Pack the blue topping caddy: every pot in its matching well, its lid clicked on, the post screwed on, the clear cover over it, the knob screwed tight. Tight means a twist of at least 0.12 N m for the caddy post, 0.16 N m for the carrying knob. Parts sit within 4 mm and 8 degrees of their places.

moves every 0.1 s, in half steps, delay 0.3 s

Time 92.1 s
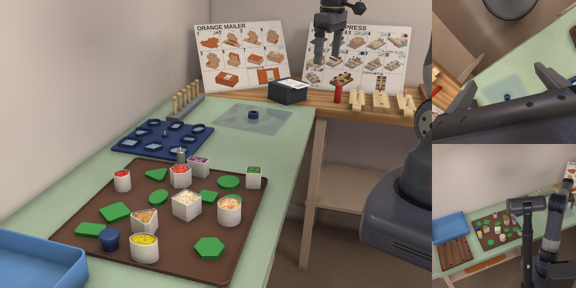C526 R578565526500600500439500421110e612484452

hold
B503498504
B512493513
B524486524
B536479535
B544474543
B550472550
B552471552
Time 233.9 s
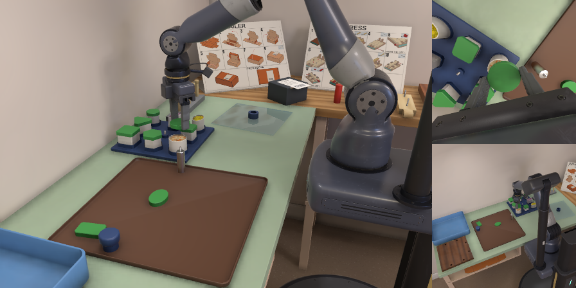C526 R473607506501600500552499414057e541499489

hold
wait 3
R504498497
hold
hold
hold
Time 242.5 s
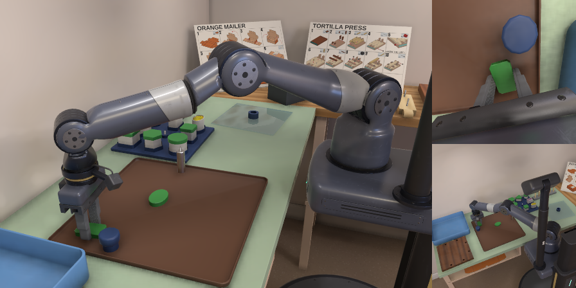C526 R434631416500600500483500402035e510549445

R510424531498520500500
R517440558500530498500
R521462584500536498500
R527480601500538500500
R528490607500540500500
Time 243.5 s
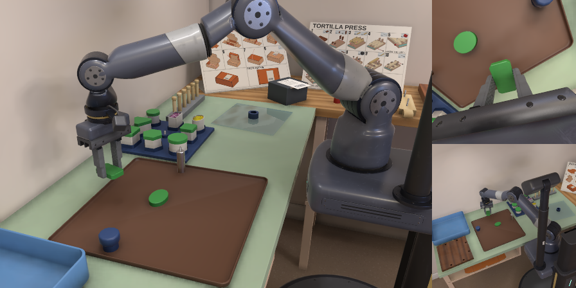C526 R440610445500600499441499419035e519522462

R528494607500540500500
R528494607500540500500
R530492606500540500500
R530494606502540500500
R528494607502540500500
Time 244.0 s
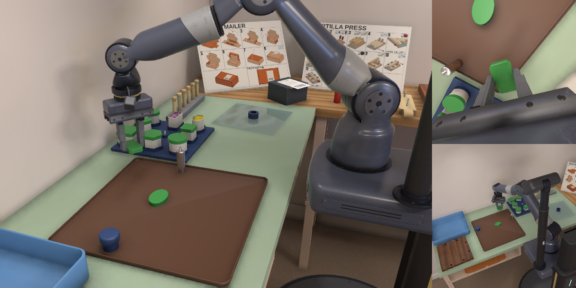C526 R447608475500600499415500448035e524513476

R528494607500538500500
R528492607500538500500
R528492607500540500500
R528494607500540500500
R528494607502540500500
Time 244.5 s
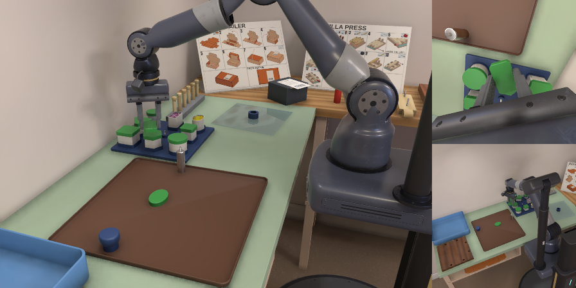C526 R454607504500600499401500483035e529510489

R530494606502540500500
R529496604500538500500
R526502595500522500500
R522510585502508500500
R516518554
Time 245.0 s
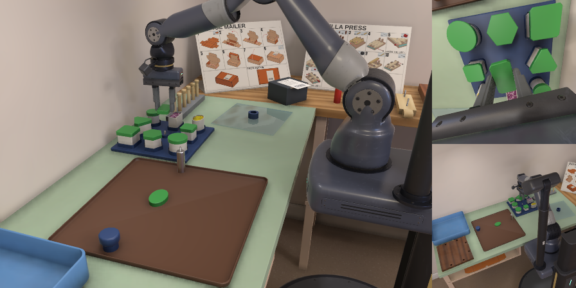C526 R461606534500600499402500522035e532511503

R509520529
R504514509
hold
hold
hold
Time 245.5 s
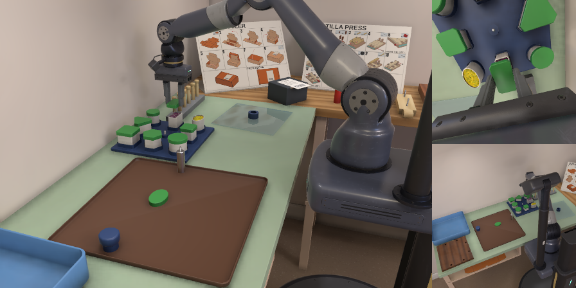C526 R466609553500600500405500532035e532516513

hold
hold
R502498498
R501498496
R502498498
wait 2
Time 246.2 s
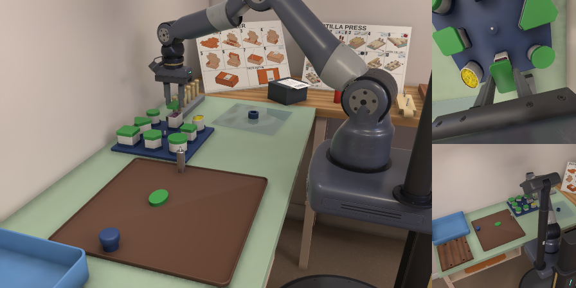C526 R466610553500600500405500532035e532517513

R502514500
R502530500
R500534500
R502528500
R502522500500498502500
R502518500
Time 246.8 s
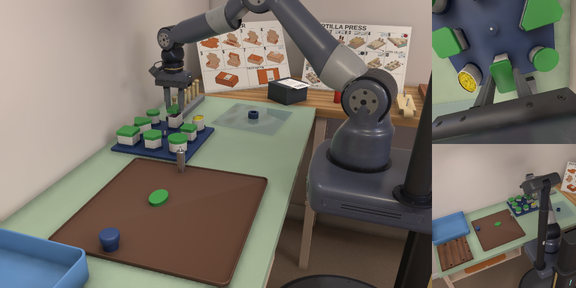C526 R465613553500600500405500532035e531518513

hold
R502502500
hold
hold
R502506500
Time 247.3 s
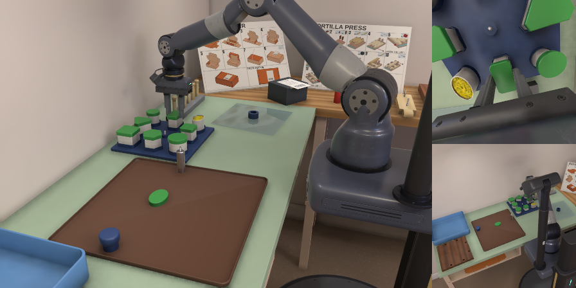C526 R465619553500600500405500531035e530520514

R502510500
R502512500
R502516500
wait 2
R502508500
R502502500
R502500500
hold
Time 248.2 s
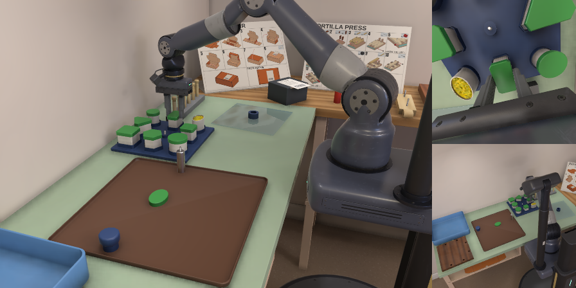C526 R465619553500600500405500531035e529521514

hold
R502500500500500500510
hold
hold
hold
R502488500
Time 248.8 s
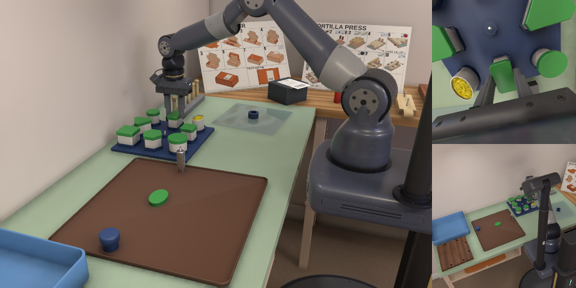C526 R465619553500600500405500531035e530520514

R502472500
R500456490
R501444473
R501446449
R502466420
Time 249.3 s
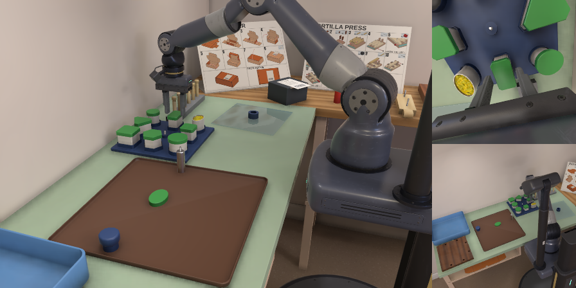C526 R465616553500600500405500531045e530519514

R499482396498500500516
R500492390
R502498388500498500500
R502500390
R500498390
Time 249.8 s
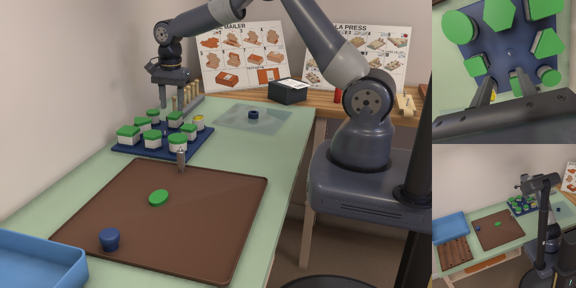C526 R465606533499600499405500531050e534509504

R501498392
R500498390
R500498390498498500500
R502500390
R502498390
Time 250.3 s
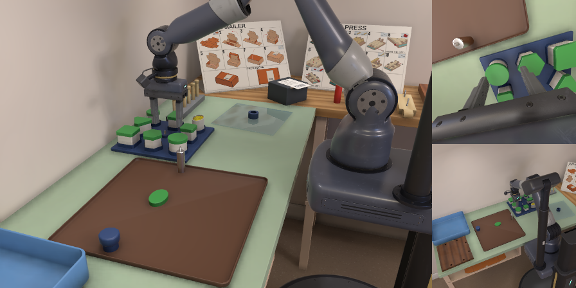C526 R465606502500600500405500530061e536503489

R500498390
R501498392
R501504392
R501512394498498500500
R500528413
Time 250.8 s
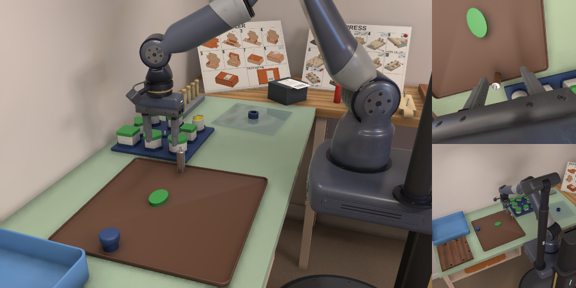C526 R466606472500600500404500530061e537501475

R501548439
R502556465
R501546484
R502528498
hold
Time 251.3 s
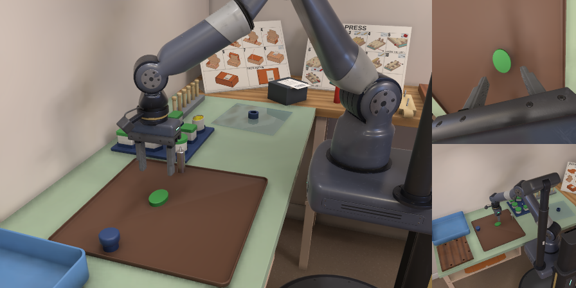C526 R465614448500600500404500529061e534505464

R502500502
hold
hold
hold
hold
R503498504
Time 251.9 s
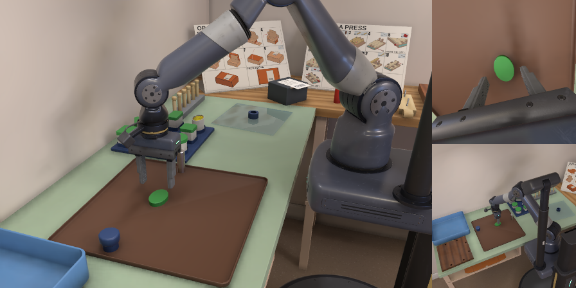C526 R466620447500600499404500529061e530508462

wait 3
R502510502
R502522502
R503536504
R500542502
R500536502
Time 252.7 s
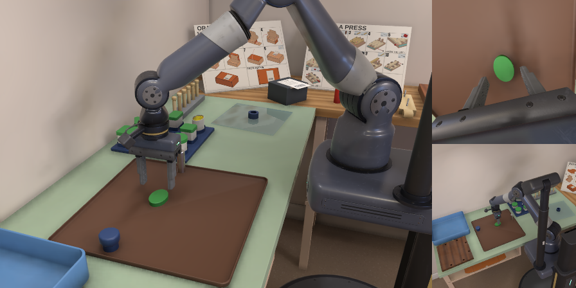C526 R466622447500600499404500529061e530508462

R502524502
hold
R502502502
hold
R502498502500500500468
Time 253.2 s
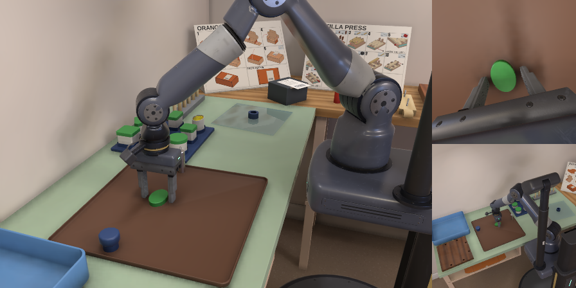C526 R466631448500600499404500529061e526513461

hold
hold
hold
hold
hold
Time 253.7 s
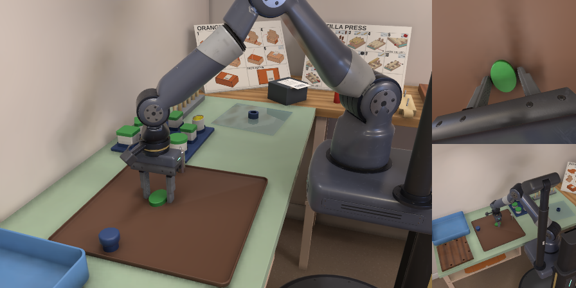C526 R466631448500600499404500529051e526513461

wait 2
R500482500
R502462502
R503438506
R504420513
R508412531
R513420550500502500500
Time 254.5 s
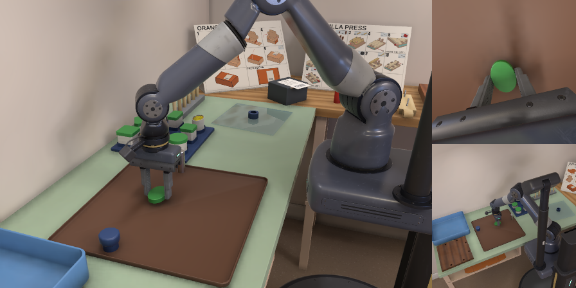C526 R466627447500600499404500529042e527511462

R518444574
R521472592
R523490602
R523496606
R524498607502502500500
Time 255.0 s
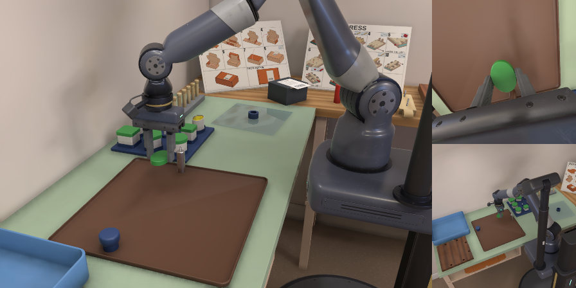C526 R468607458499600499404499529042e538501468

R523496606
R524496607
R524498607
R523498606
R523496606502502500500
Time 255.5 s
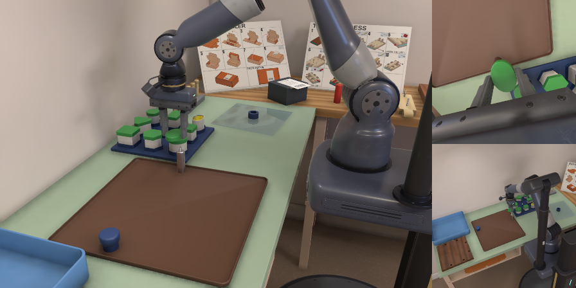C526 R473605487500600499405500530042e542498481

R523496606
R523498606
R523498606
R523498602500502500500
R522504596
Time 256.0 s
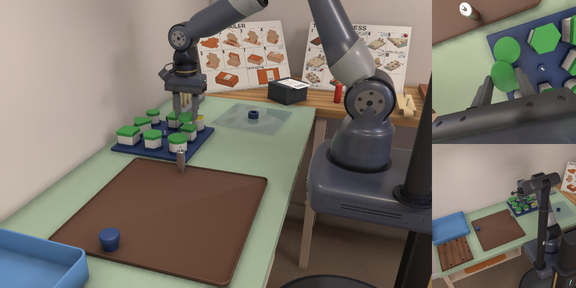C526 R479605516500600499405500531042e545498493

R519514582
R514520554
R507522525
R502514510
hold
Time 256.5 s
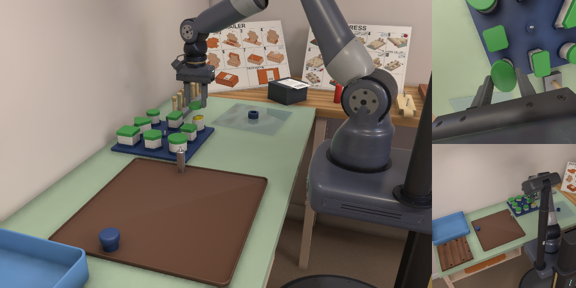C526 R484606543500600499405500532042e545502506

hold
hold
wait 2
R501498496
hold
hold
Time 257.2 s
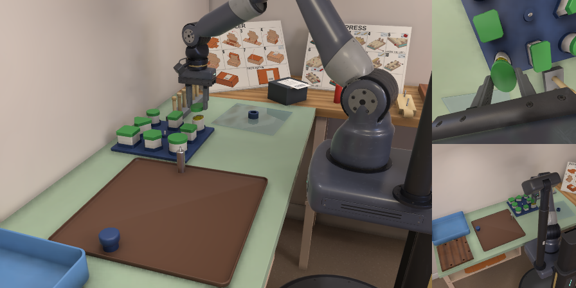C526 R485610547500600499405500532042e544504508

hold
R502514500
R504530499
R504536499
R502532500
R502524500
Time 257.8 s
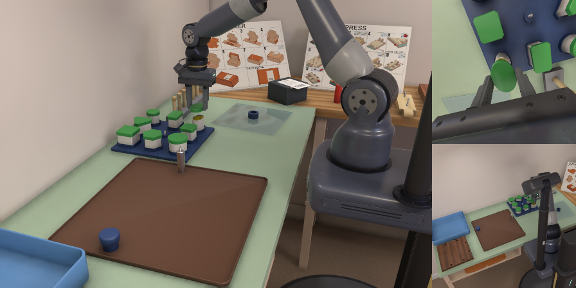C526 R485611546500600499405500532042e543504508

R502518500
hold
hold
hold
R500506500
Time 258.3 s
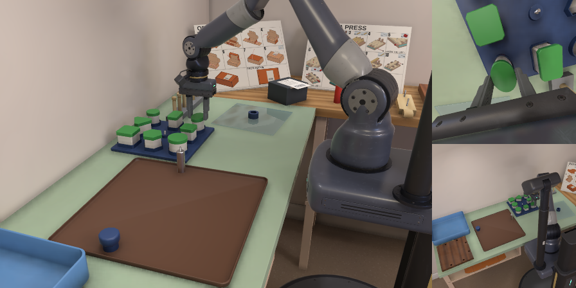C526 R485619546500600499405500532042e541507510

R500510500
R502514500
R502516500
hold
hold
R502508500
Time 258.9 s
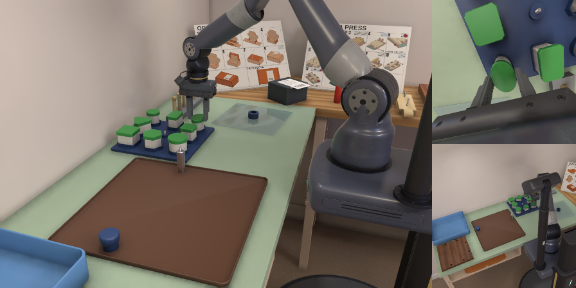C526 R485619546500600499405500532042e540507511

R502502500
R502500500
hold
hold
R502500500500500500510
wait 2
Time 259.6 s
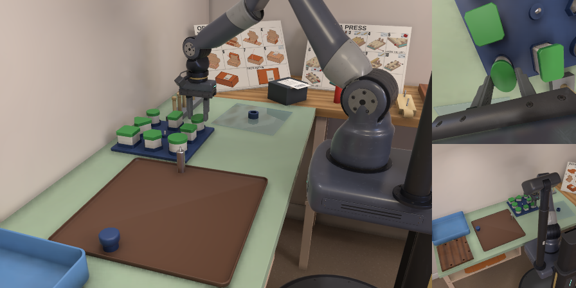C526 R485619546500600499405500532042e541507511

hold
R500490500
R500476500
R501458492500486500500
R500444478500464500500
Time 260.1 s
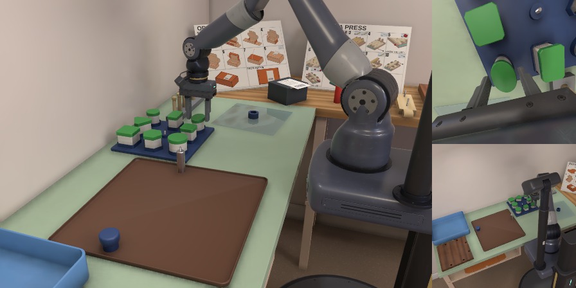C526 R485619546500600499405500532052e540507511

R496444456500446500500
R494460432500436500500
R490476414500432500488
R489486408500432500500
R489492406500430500500
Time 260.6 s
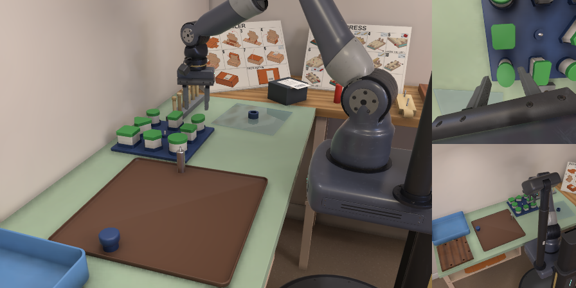C526 R484607539500600499400500502052e544502505

R489494406500430500500
R489494404500432500500
R489492406500432500500
R489494406498430500500
R489494406498430500500
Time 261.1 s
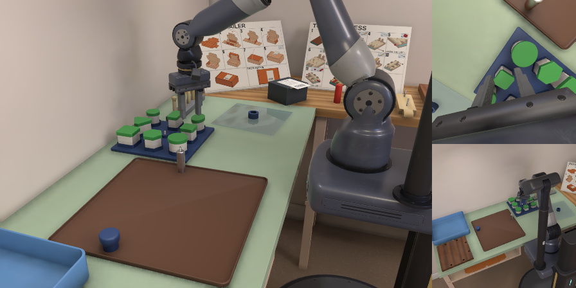C526 R481604514500600500420500440040e546497493

R490498410500446500500
R491506418500472500500
R492514436498490500500
R497520462
R501518484
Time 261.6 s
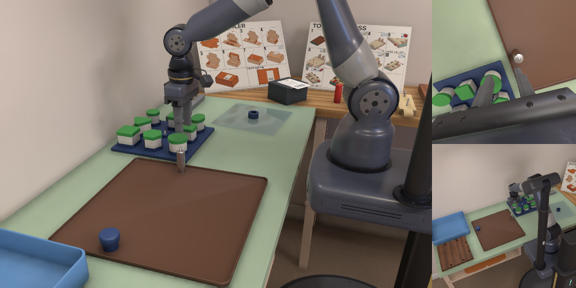C526 R478603489500600500466501406040e546495482

R501508496500500500500
hold
hold
hold
hold
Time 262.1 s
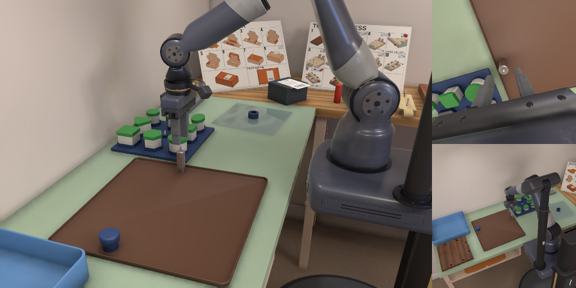C526 R477607481500600500468500405040e544497478

hold
R503500504
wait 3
R500510500500484500500
R498526502500472500500
R498540502500476500500
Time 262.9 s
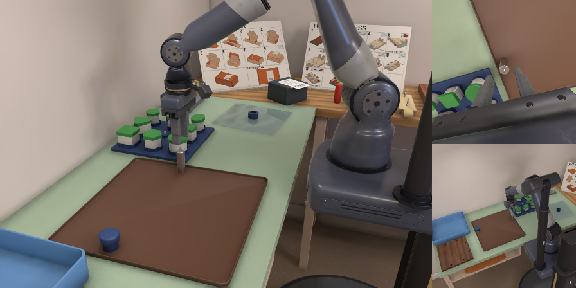C526 R477607482500600500468500405040e544497478

R500548502500486500500
R502552500500492500500
R502550500
R502538502
R502524502
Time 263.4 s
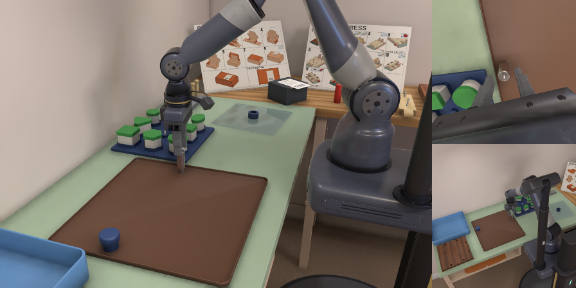C526 R476615482501600500484500401040e539500479

R502510502
R502502500
hold
R502498500500500500469
hold
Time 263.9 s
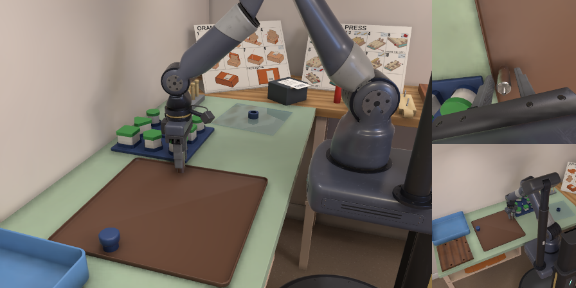C526 R476625482501600500485500401040e534504479

hold
hold
hold
hold
hold
hold
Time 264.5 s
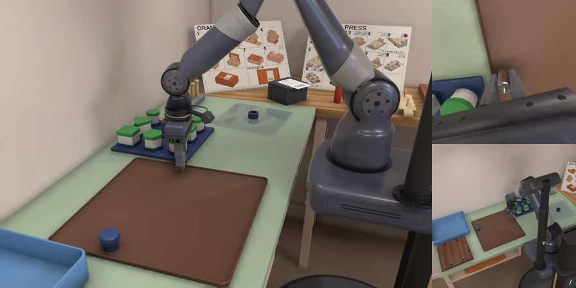C526 R477625482501600500486500401021e534504479

R502482502
R500466502500492500500
R501452504500468500500
R501448506500442500500
R498446513500430500500
R494448521500430500500
R492456532500430500500
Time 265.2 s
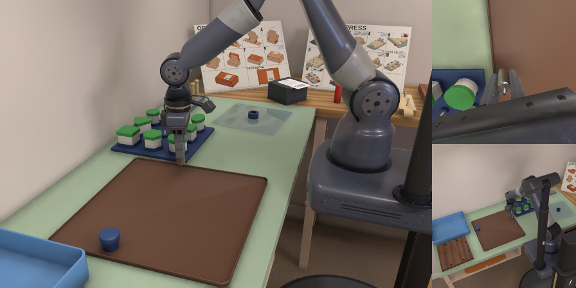C526 R476617482501600500502500400021e537501479

R489466541500430500500
R486478547500428500500
R485486552500430500500
R485492554500428500500
R485496552502428502500
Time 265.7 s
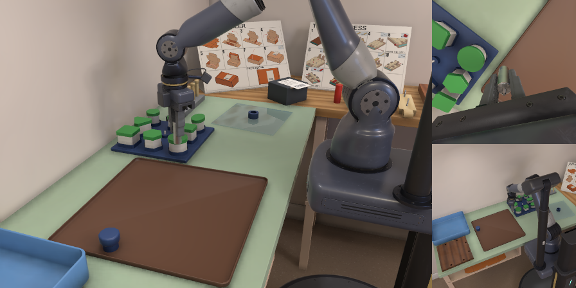C526 R474606490501600500564499423021e542498481

R485498554502428502500
R485498554500430500500
R485498554500430500500
R483500554500428500500
R485498554502428502500
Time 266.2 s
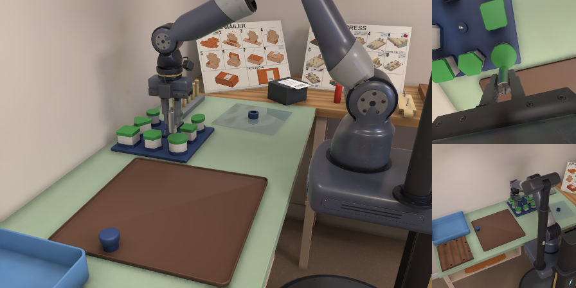C526 R469604504501600500598500481021e539500487

R485498552502428502500
R485498552500428500500
R485500554500432500500
R483502554500442502500
R485508554500454500500
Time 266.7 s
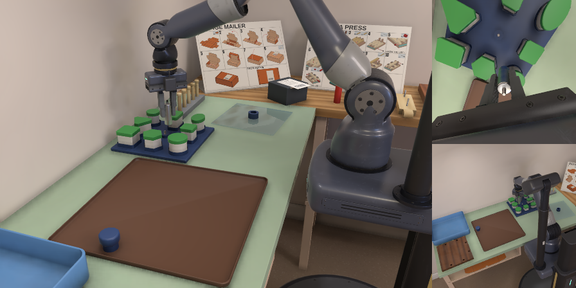C526 R464604517500600501591500541021e535505494

R488522545500474500500
R492534532
R495536517
R501530504
R502516500
